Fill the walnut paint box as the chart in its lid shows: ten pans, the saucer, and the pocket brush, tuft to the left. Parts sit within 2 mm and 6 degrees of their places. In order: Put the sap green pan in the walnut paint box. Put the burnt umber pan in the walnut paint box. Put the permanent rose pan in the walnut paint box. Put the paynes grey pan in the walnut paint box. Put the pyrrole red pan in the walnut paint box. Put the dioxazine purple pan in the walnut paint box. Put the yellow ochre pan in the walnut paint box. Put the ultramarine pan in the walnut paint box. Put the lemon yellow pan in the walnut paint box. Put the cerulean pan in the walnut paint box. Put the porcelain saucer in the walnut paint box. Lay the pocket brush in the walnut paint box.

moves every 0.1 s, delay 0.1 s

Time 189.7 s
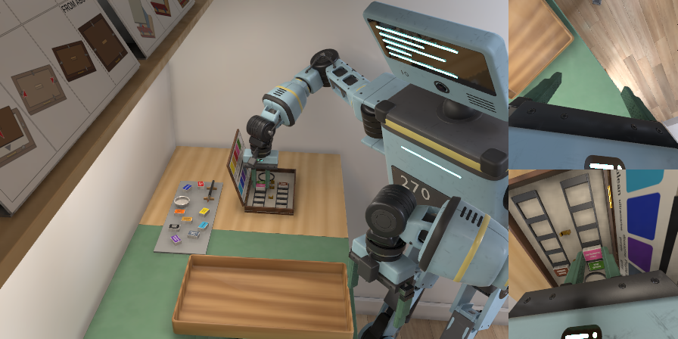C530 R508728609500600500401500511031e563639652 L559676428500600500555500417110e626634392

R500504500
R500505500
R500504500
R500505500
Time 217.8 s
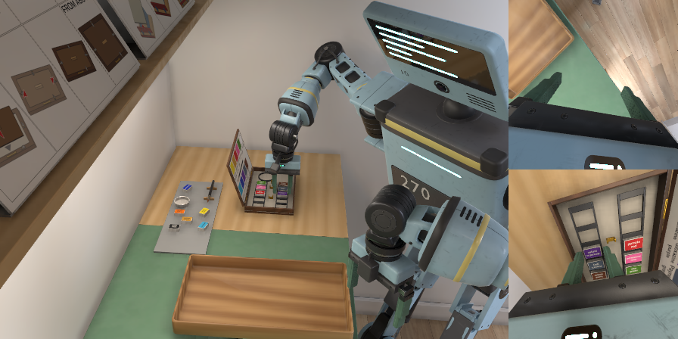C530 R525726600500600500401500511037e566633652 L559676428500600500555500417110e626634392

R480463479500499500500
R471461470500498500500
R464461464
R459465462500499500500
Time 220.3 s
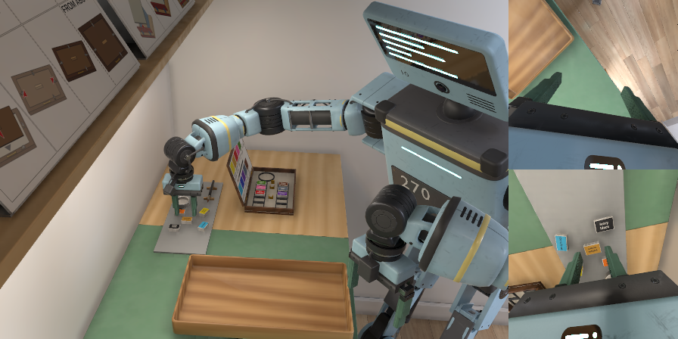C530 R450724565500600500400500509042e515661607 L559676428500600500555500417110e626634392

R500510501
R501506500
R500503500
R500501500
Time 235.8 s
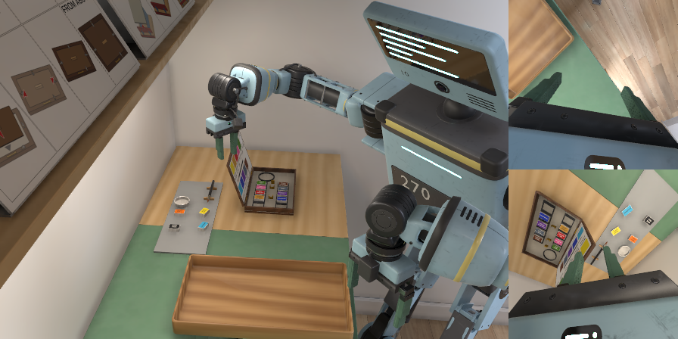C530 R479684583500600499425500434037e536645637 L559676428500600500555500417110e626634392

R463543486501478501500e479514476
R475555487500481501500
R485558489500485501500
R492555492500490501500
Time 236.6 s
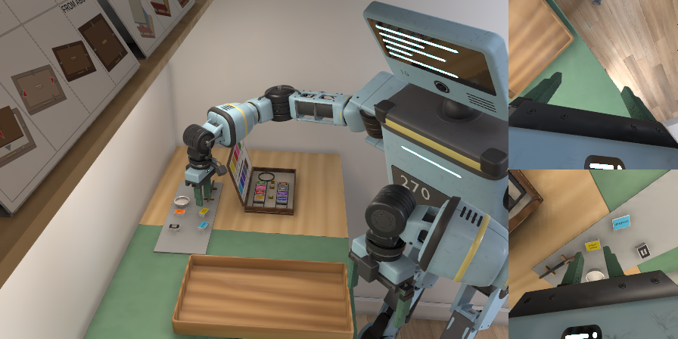C530 R463720575501600500456500410037e524657623 L559676428500600500555500416110e626634392

R500505500
hold
hold
R500507502500501500505
R500514502
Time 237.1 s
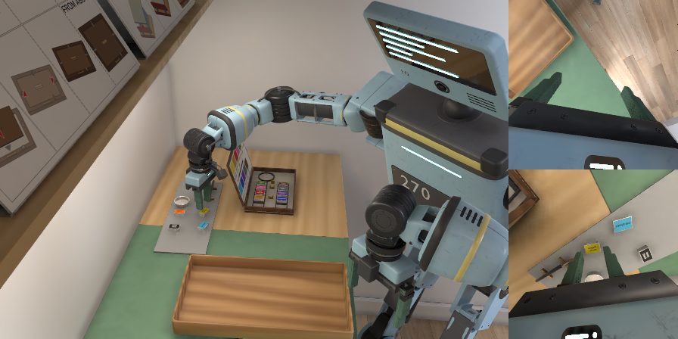C530 R463722575500600500457500410037e524658623 L559676428500600500555500417110e626634392

R500516502
R500514501
R500510500
R500506500
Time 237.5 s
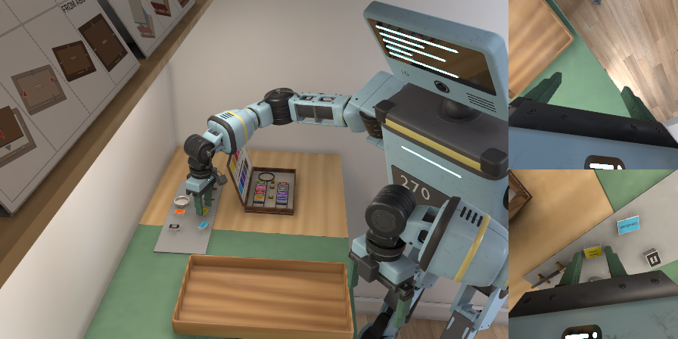C530 R463728576500600499456500410042e524660622 L559676428500600500555500417110e626634392

hold
R501501500
hold
R500500500
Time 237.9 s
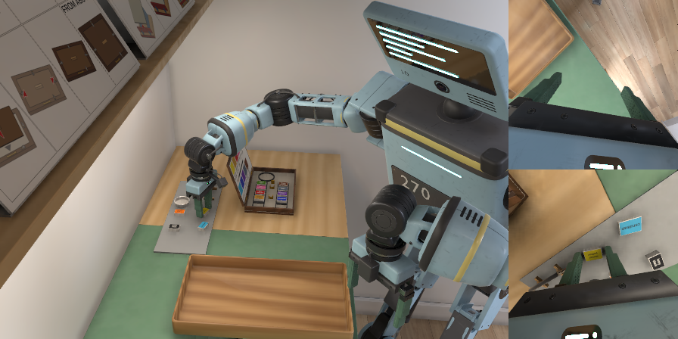C530 R463730576500600499456500410042e524661622 L559676428500600500555500417110e626634392

R500500500501500500460
R500500500501500500460
R500500499500500500466
hold
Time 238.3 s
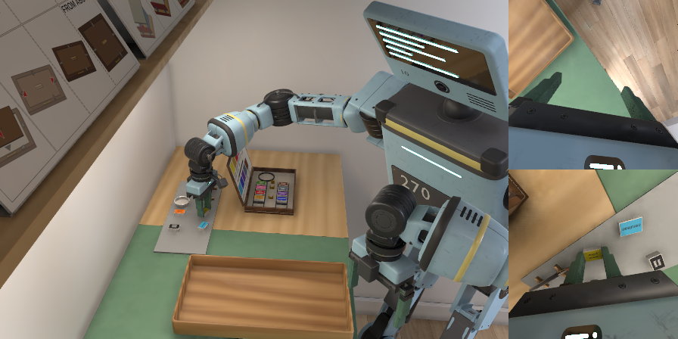C530 R463730576500600500456500410031e523661622 L559676428500600500555500417110e626634392

R500499500
R500494500
R500488500
R500480498500502500500
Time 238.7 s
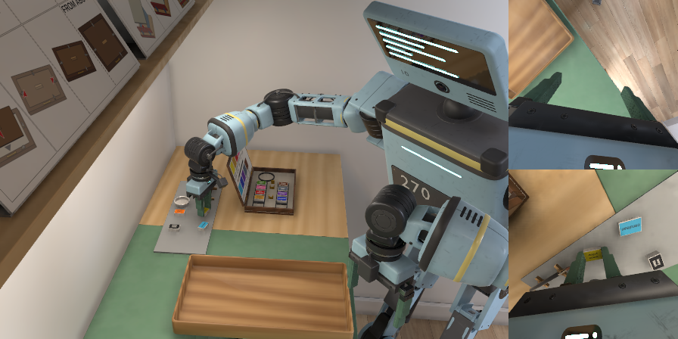C530 R463729576500600500456500410031e524660622 L559676428500600500555500417110e626634392

R501472494500506500500
R505464489500512501500
R511460487500518500500
R524464490500524500500
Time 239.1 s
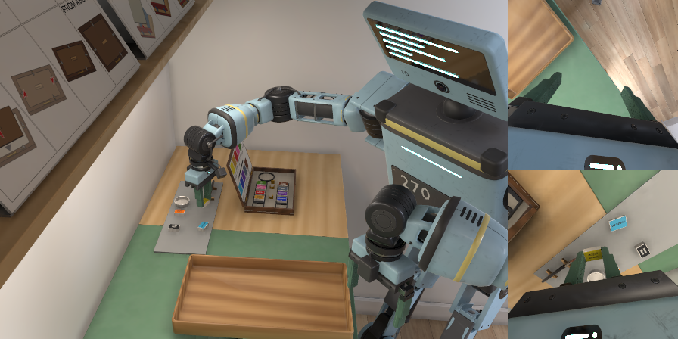C530 R464717573500600500448500415031e524657623 L559676428500600500555500417110e626634392

R537472495501528500500
R547482503501529500500
R550491509500529500500
R550500515499530500500
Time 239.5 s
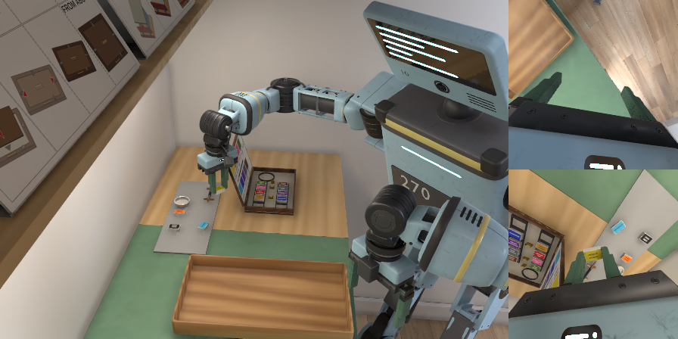C530 R479704571499600501419500442031e529652630 L559676428500600501555500417110e626634392

R548507519500530500500
R542518523500529500500
R533527525500527500500e529484521
R521532524500523500500
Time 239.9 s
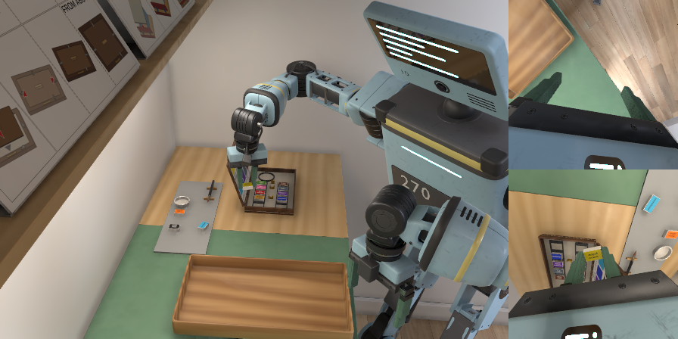C530 R499708578499600501402500482031e542643642 L559676428500600501555500417110e626634392

R511533520500517500500
R506530513500510500500
R502523507500506500500
R501516503
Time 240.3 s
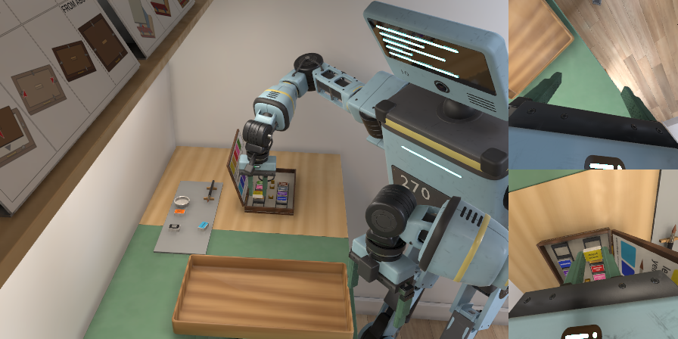C530 R505721586500600500400500509031e548640645 L559676428500600501555500417110e626634392

R500512501
R500507500
hold
hold
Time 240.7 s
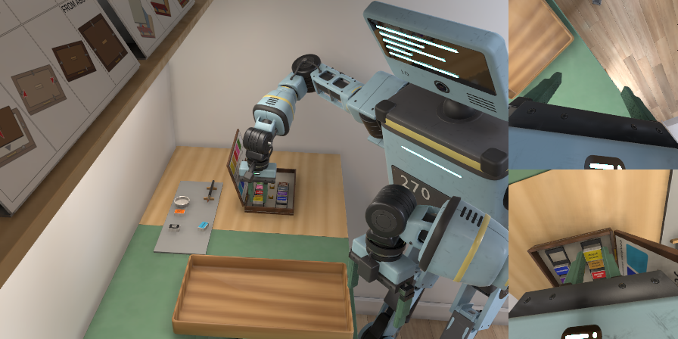C530 R505727587500600500401500511031e547641645 L559676428500600500555500417110e626634392

R500500500
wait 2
R500501499
R501502498
R501504498
R500505499
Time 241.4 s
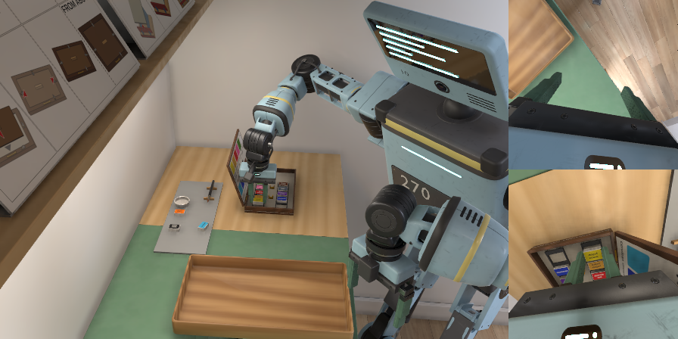C530 R506727587500600500401500511031e546641645 L559676428500600500555500417110e626634392

R499505500
R500505501
R500505500
hold
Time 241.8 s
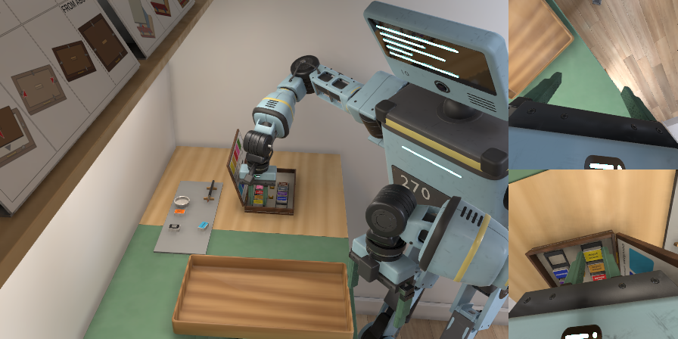C530 R506729587501600500401500511031e546642644 L559676428500600500555500416110e626634392

hold
R499502500500500501510
R499503500500500501506
R500502500
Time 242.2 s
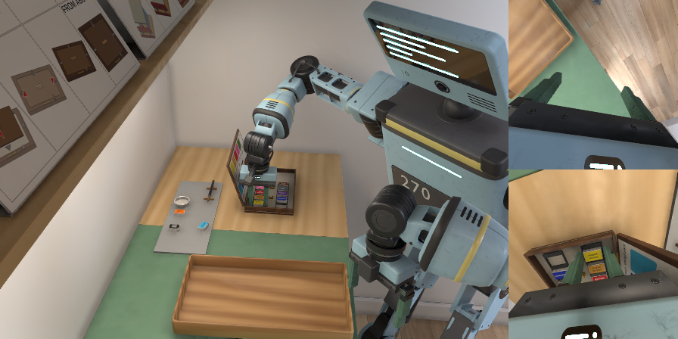C530 R506730587500600500401500511040e546642644 L559676428500600501555500417110e626634392

hold
R500497500
R500492500
R499484498500499500500
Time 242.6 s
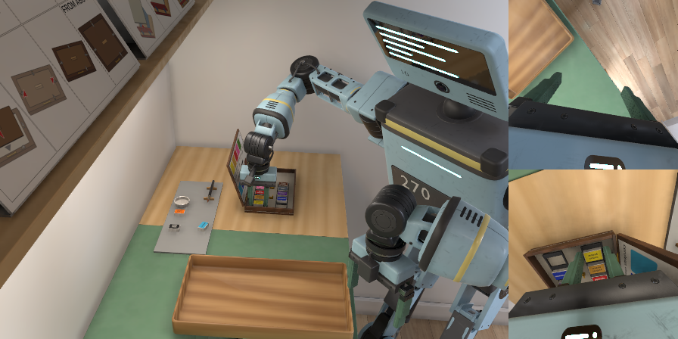C530 R506729587500600500401500511037e546642644 L559676428500600500555500417110e626634392

R499476496499497500500
R497469492500492500500
R495463486500486499500
R488462479500479499500
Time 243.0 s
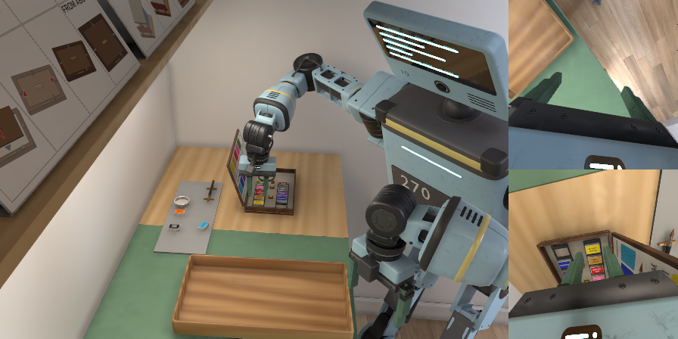C530 R505718584500600500400500502037e547640645 L559676428500600500555500417110e626634392

R478467475500474499500
R469477473500471499500
R463488473500469499500
R459497474500469499500
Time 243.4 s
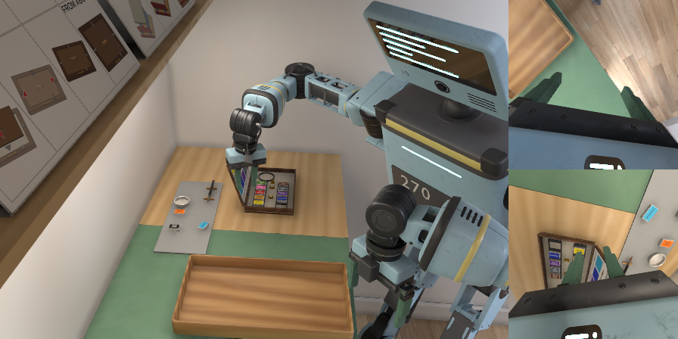C530 R494705574500600500407500463037e539645640 L559676428500600500555500417110e626634392

R458503475500469500500
R458511477500470500500e473517467
R460520479500471500500
R465525482500474500500
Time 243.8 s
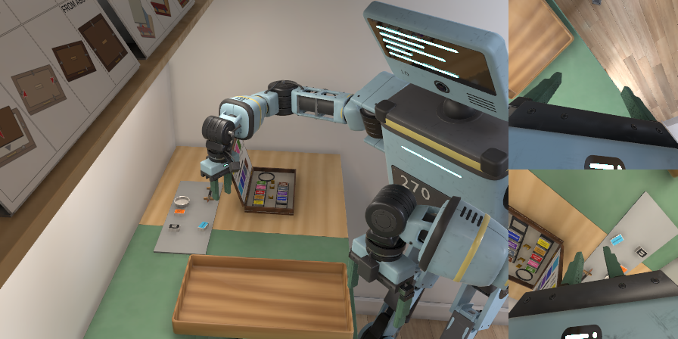C530 R476707564501600500433501425037e525654626 L559676428500600500555500417110e626634392

R472527486500479500500
R479526491500485501500
R487523495500490501500
R493517498500495501500
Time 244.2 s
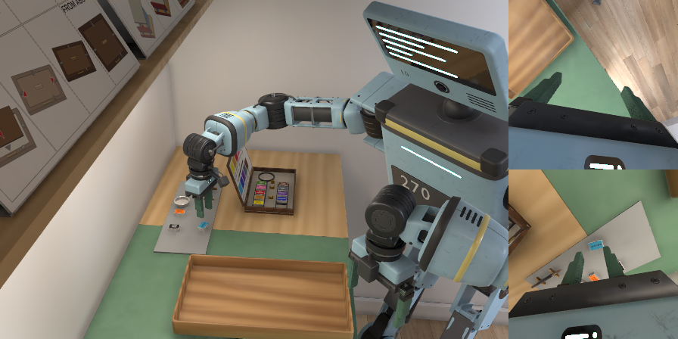C530 R465718558500600500457501410037e519660614 L559676428500600500555500417110e626634392

R497510500
R499505500
R500502500500500500500
hold
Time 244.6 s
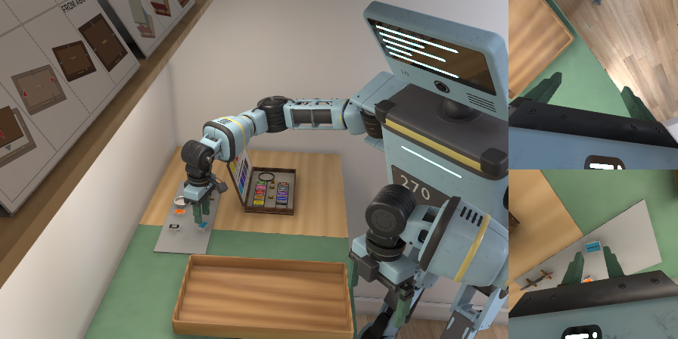C530 R463722557500600500460500409037e518662612 L559676428500600500555500416110e626634392

hold
R501507501500500500505
R501513501
R501515501
R500513500
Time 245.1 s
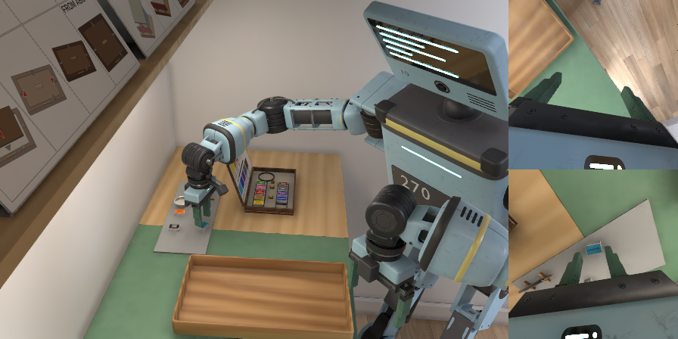C530 R464725558500600500460500408042e518663612 L559676428500600500555500417110e626634392

R500510500
R500506500
R500503500
hold
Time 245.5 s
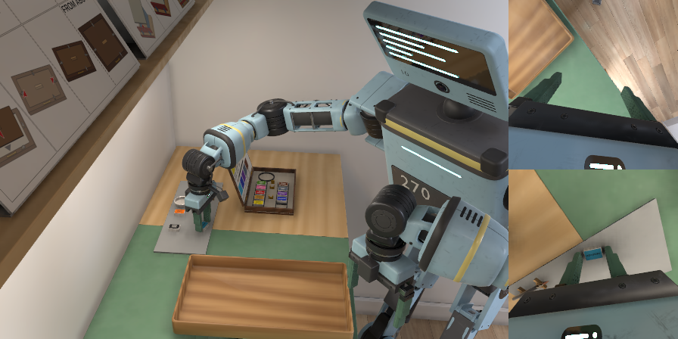C530 R464729558500600500460500408042e518665612 L559676428500600500555500417110e626634392

hold
hold
R500500500500500500460
R500500500500500500460
R500500500500500500462
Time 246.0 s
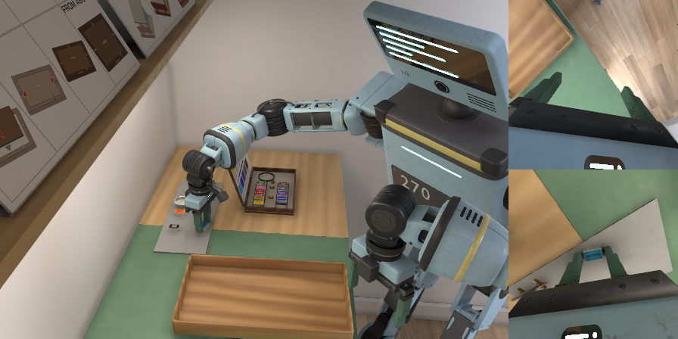C530 R464730558500600500460500408038e518665612 L559676428500600500555500417110e626634392

hold
R500497500
R500492500
R502484500500501500500
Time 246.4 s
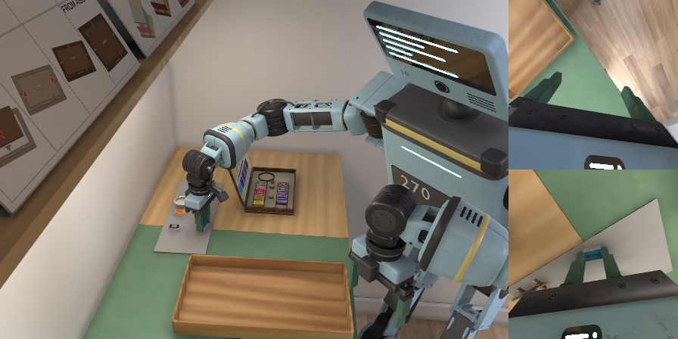C530 R464729558500600500460500408031e518665612 L559676428500600500555500417110e626634392

R507476500500504500500
R516470501500510500500
R526467502500517500500
R536468505500522500500
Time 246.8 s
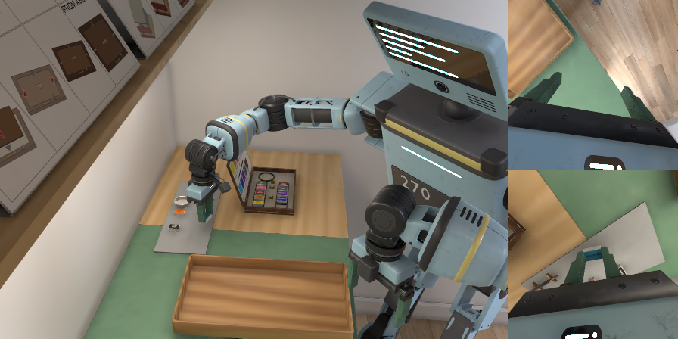C530 R467720558500600500453500412031e519661615 L559676428500600501555500417110e626634392

R544474509500526500500
R548484515500528500500
R549496522500529500500
R549505527500529500500
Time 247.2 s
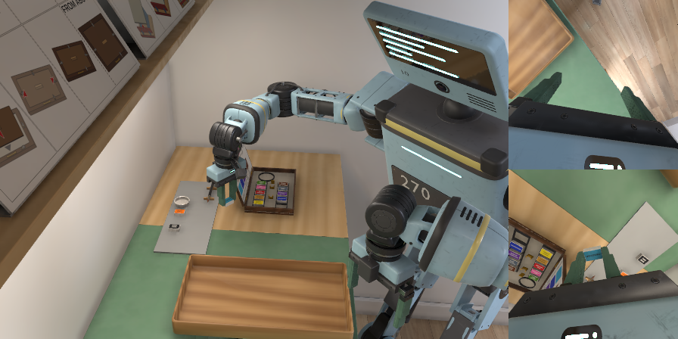C530 R485709562499600500424499435031e527654627 L559676428500600501555500417110e626634392

R548511529500528500500
R547516530500528500500
R545519530500528500500e534475524
R541519527500525500500e531478519
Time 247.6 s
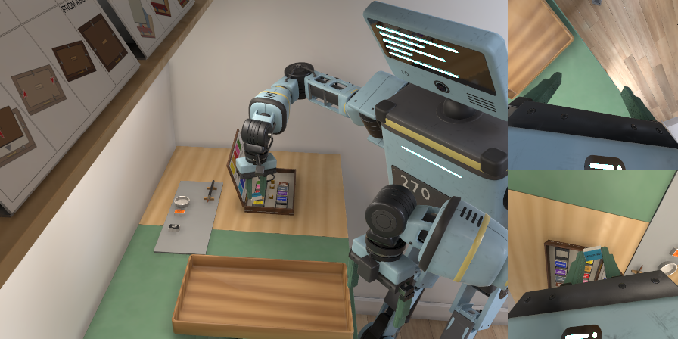C530 R506713574499600500404499472031e541644641 L559676428500600501555500417110e626634392

R535519523499521500500e526482513
R526518518500517500500
R517517513500511500500
R510515507500506500500
